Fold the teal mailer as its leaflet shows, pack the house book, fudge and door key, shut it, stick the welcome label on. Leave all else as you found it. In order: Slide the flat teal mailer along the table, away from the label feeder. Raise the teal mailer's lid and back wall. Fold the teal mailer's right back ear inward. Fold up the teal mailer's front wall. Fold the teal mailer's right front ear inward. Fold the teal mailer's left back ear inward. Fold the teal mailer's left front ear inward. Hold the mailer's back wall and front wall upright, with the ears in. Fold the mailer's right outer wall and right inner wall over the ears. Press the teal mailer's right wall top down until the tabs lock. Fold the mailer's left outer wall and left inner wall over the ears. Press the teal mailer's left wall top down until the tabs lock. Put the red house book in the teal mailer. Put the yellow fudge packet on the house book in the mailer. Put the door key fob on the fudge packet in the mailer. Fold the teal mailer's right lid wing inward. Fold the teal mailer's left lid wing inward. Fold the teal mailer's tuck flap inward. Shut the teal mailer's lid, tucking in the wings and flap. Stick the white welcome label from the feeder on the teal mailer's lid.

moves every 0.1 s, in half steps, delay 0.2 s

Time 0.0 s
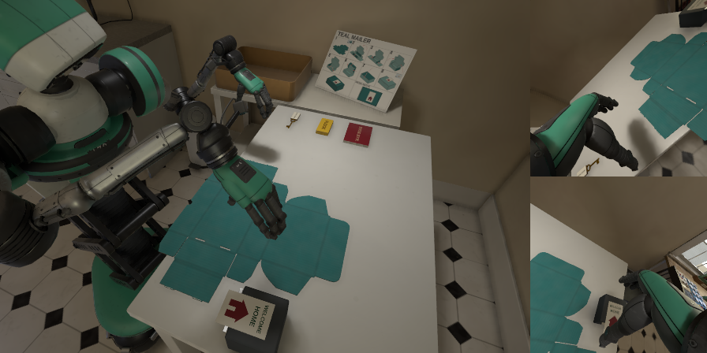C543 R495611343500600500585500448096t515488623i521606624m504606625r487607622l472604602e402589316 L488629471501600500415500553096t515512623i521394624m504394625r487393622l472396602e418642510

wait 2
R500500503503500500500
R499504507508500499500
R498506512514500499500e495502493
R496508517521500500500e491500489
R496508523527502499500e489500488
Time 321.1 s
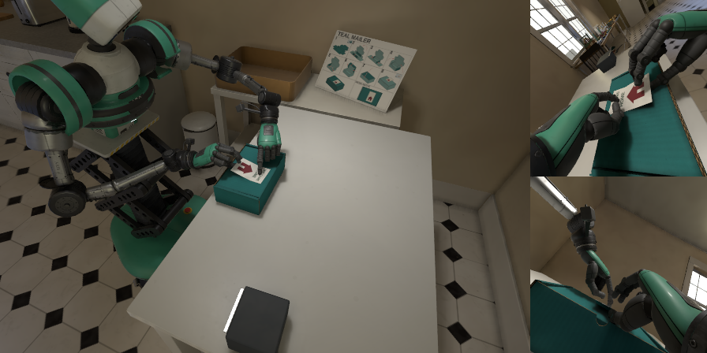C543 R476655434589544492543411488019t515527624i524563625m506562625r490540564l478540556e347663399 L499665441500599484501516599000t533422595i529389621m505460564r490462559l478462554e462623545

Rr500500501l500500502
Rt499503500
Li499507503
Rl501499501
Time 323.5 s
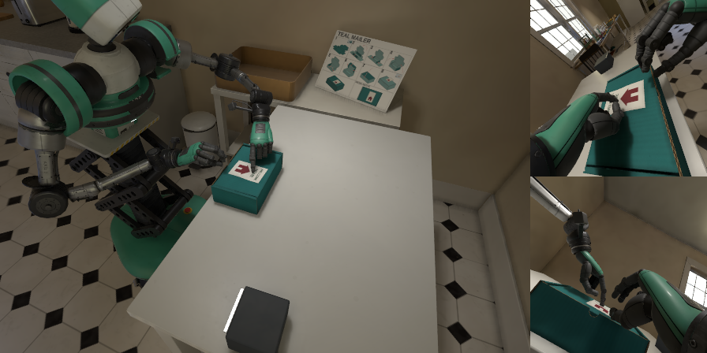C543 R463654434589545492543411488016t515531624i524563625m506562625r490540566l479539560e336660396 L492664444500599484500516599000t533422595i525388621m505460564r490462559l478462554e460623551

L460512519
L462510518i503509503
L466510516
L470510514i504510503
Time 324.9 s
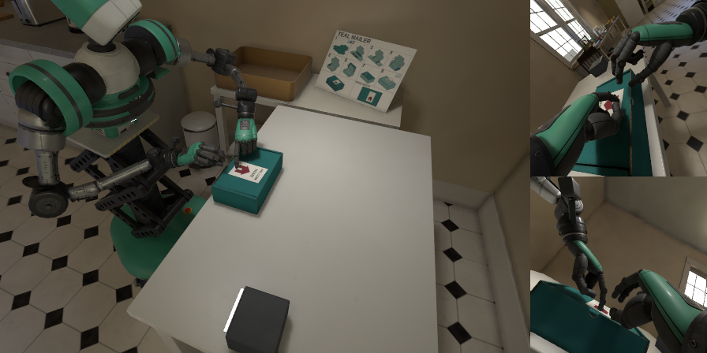C543 R463654434589545492543411488016t515531624i524563625m506562625r490540566l479539560e336660396 L479665450500599484500516599000t533422595i529391621m505460564r490462559l478462554e455622560

L498464527503494500500
L495464553503488500500i499493499
L493464567500484500500i499491498
L492466569500484500500i499492498
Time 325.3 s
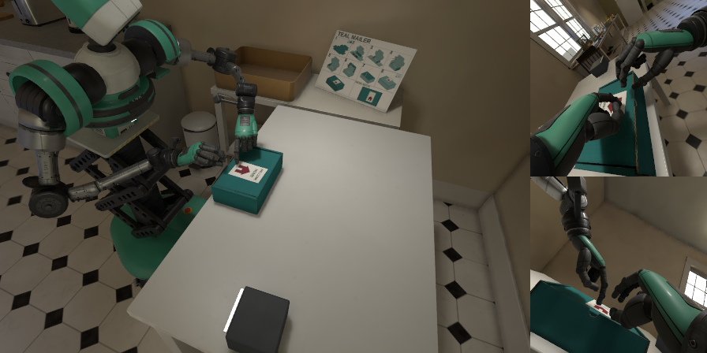C543 R463654434589545492543411488016t515531624i524563625m506562625r490540566l479539560e336660396 L479660451500599486499514599000t533422595i530400624m505460564r490462559l478462554e456619561

L493466567500484500500
L492468566502486501500
L494466566500486500500
L493468562500486500500
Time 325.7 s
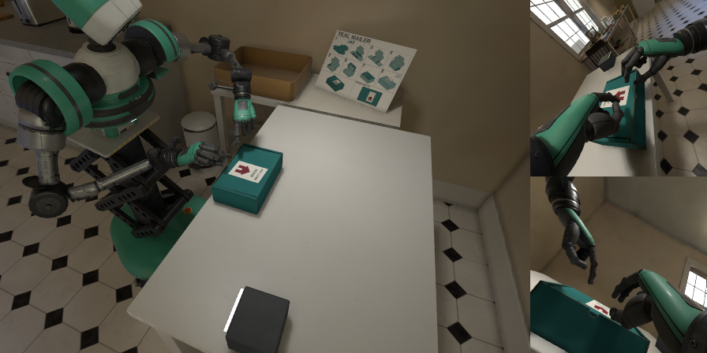C543 R463654434589544492543411488016t515531624i524563625m506562625r490540566l479539560e336660396 L478653465502599486488514598000t533422595i529391622m505460564r490462559l478462554e448610574

L495480540502490501500
L497492516
hold
hold
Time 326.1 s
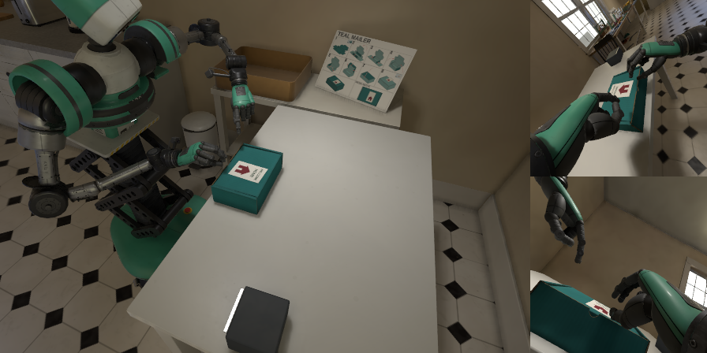C543 R463654434589544492543411488016t515531624i524563625m506562625r490540566l479539560e336660396 L477647477503599486479514597000t533422595i529390622m505460564r490462559l478462554e439598584

hold
hold
B495500500
B483500500
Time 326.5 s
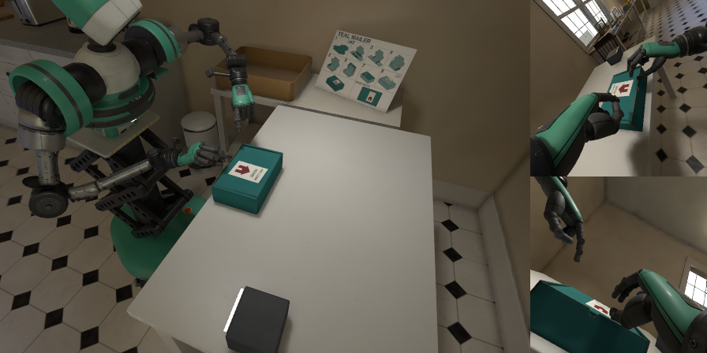C543 R463654434589545492543411488016t515531624i524563625m506562625r490540566l479539560e336660396 L477647477503599486479514597000t533422595i529390622m505460564r490462559l478462554e439598584

B467500500
B454500500
B449500500
B454500500
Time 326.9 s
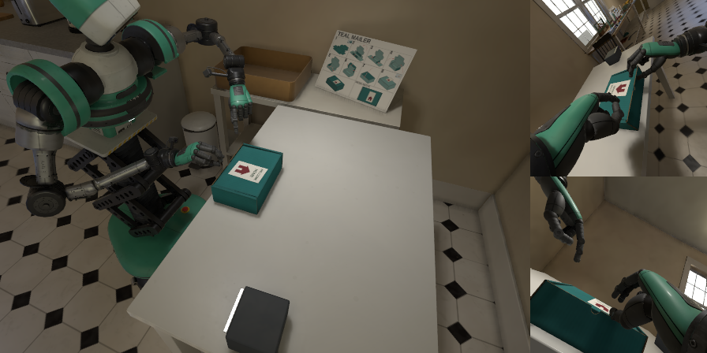C543 R458655436589545492544411487016t515531624i524563625m506562625r490540566l479539560e331660398 L472647479502599487479513597000t533422595i529390622m505460564r490462559l478462554e433598586

B469500500
R508504496 B487500500
hold
hold
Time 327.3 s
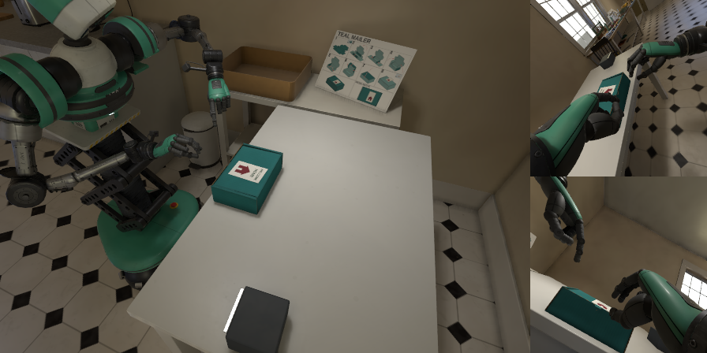C543 R439654444589544492543410488016t515531624i524563625m506562625r490540566l479539560e314660406 L453646487503599486479514597000t533422595i529390622m505460564r490462559l478462554e416598594

hold
hold
hold
hold
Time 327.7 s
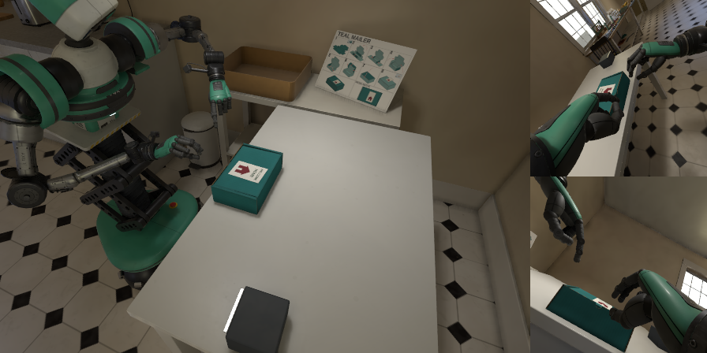C543 R441655444589545492544411488016t515531624i524563625m506562625r490540566l479539560e314660406 L455647487502599487479514597000t533422595i529390622m505460564r490462559l478462554e416598594

hold
hold
hold
hold
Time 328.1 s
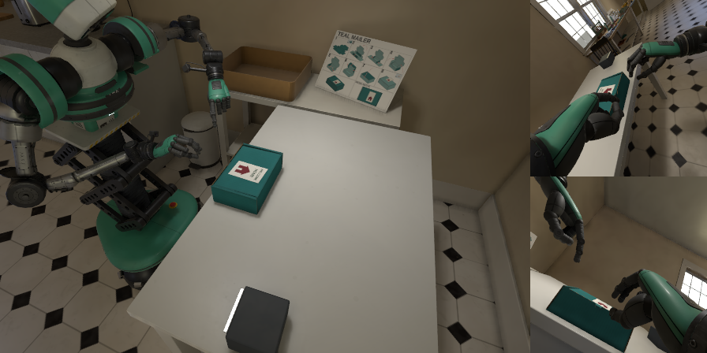C543 R440654444589545492543411488016t515531624i524563625m506562625r490540566l479539560e314660406 L454647487503599487479514597000t533422595i529390622m505460564r490462559l478462554e416598594

Rt500498501i500503501
Rt500488502i500514503m500508502r500500504l500500501
Rt500473502i499526502m500521503r499500526l501496514
Rt500464499i498535498m498535501r497531552l498512540
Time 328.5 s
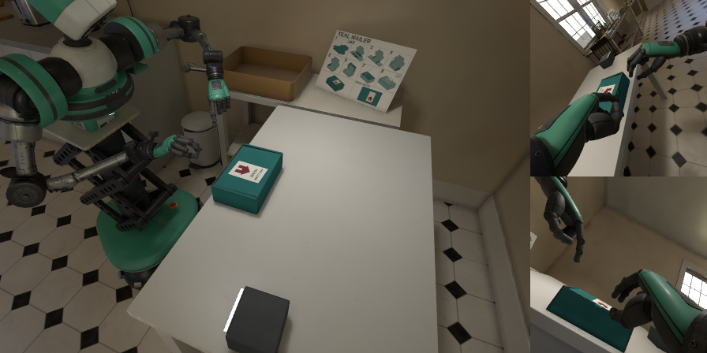C543 R440654444589545492543411488017t515531625i524563626m506562625r490540566l479539560e314660406 L454647487503599486479514597000t533422595i529390622m505460564r490462559l478462554e416598594

Rt501469496i497526496m498534498r497559549l494545546
Ri498516496r499558526l492566524
Rm499510498l492551502
Rr500516498l499521495
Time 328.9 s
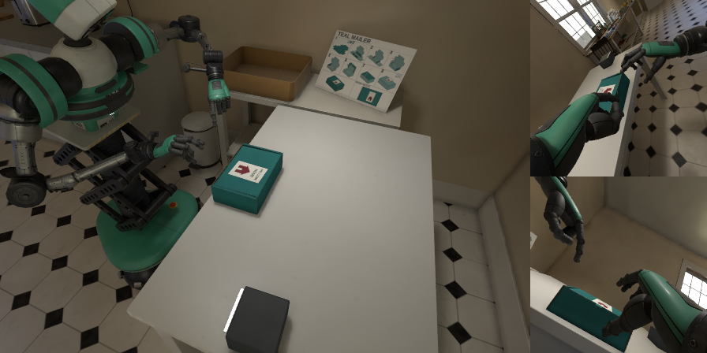C543 R440654444589545492543411488087t515495625i522599626m505596627r488567619l477552602e314660406 L454647487503599486479514597000t533422595i529390622m505460564r490462559l478462554e416598594

Ri500501500l501505498
Rl501504498
Rr500502499 Lt499507508i499500500m500501504r500501500
Lt497527523i496501501m500500523r500505510l500502504
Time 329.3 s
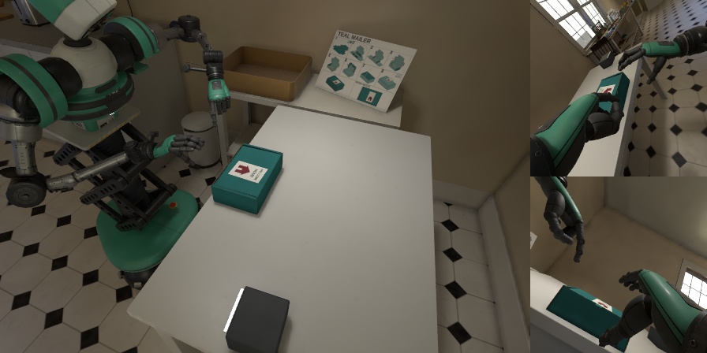C543 R440654444589545492543411488096t515488623i521606624m504606625r488605622l472601604e314660406 L454647487503599487479514597000t533422595i529390622m505460564r490462559l478462554e416598594

Lt490561531i494503502m499474552r499491545l501502527
Lt486575520i494504502m499441553r498453561l498480550
Lt486560505m499443533r498435547l493440544
Lt491534496m500464508r499442516l492437521
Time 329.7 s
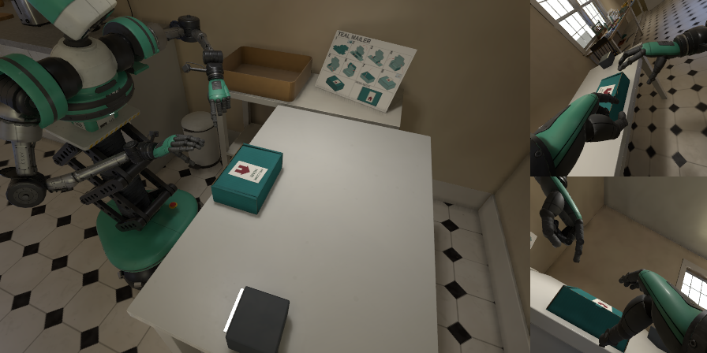C543 R440654444589545492543411488096t515488623i521606624m504606625r487607621l472604602e314660406 L454647487503599486479514597010t530449619i525391623m505459592r490467576l479466563e416598594

Lt496515496m500482500l498461499
Lt498506498r500487498l500486495
Ll500491495
Ll500494497
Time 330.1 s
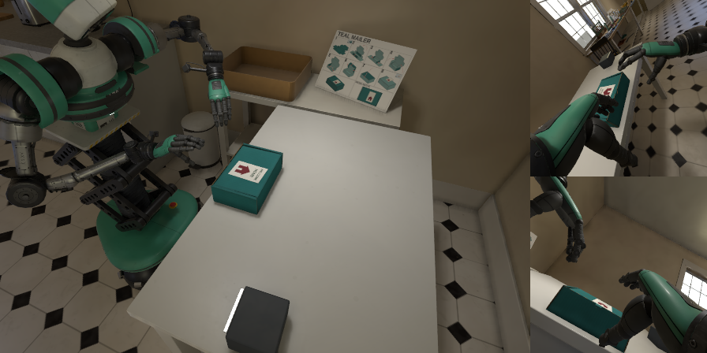C543 R440654444589545492543411488096t515488623i521606624m504606625r487607621l472604602e314660406 L454647487503599487479514597096t516510623i522394624m504399625r488398623l471404607e416598594

hold
hold
Ll500499500
hold
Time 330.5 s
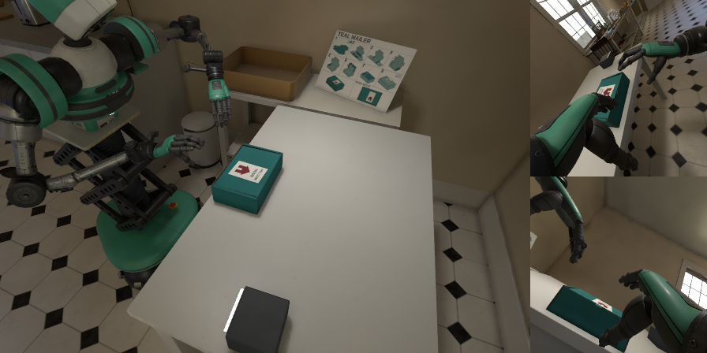C543 R440654444589545492543411488096t515488623i521606624m504606625r487607621l472604602e314660406 L454647487503599486479514597096t515512623i522394624m504394625r488393622l472396602e416598594

hold
hold
hold
hold
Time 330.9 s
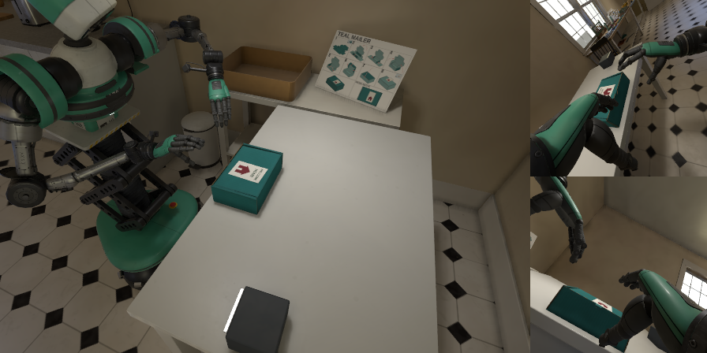C543 R440654444589545492543411488096t515488623i521606624m504606625r487607621l472604602e314660406 L454647487503599486479514597096t515512623i522394624m504394625r488393622l472397603e416598594

hold
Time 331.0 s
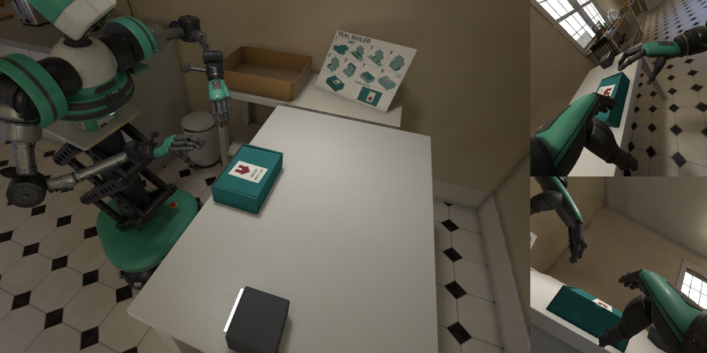C543 R440654444589545492543411488096t515488623i521606624m504606625r487607621l472604602e314660406 L454647487503599487479514597096t515512623i522394624m504394625r488393622l472397603e416598594

hold
hold
hold
hold
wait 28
done
